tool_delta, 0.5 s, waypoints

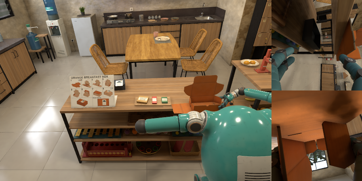R 648 971 1243, -90 44 -8, 2 -15 -99, 126, tips 0 -83 141, 12 76 145, -12 82 141. L 265 1086 1157, 78 24 58, 30 -96 0, 100, tips 0 59 145, 12 -58 147, -12 -58 147. Base. Camera 1813, -3 54 84, 100 6 0

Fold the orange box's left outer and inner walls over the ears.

R502499501500500500500t500512505i500484505m500493503 L529542513501500500495t500495501i500503500m500503500 B500500500
